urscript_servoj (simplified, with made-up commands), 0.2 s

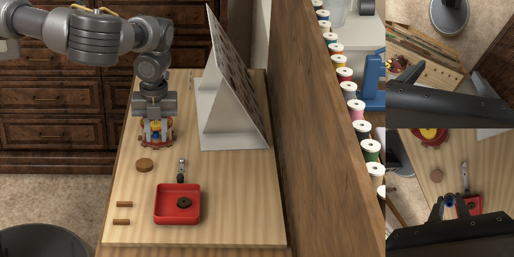R joints 102 56 -119 115 -70 -2 -109, 443 -386 1002, 0 0 -100, 97 -23 0, 28. L joints 112 8 -88 142 -76 17 -134, 307 76 1149, 0 0 -100, 0 100 0, 110. Torso joints 851. Base. Camera 243 -1721 1912, 18 82 -55, 98 -22 -1
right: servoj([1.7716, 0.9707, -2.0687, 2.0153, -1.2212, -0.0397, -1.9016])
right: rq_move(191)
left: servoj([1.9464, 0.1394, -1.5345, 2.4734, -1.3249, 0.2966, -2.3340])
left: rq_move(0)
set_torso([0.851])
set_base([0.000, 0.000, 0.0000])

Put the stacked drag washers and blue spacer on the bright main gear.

right: servoj([1.8123, 0.9283, -2.0364, 2.0507, -1.2656, 0.0053, -1.8228])
right: rq_move(209)
left: servoj([1.9473, 0.1408, -1.5341, 2.4736, -1.3249, 0.2967, -2.3348])
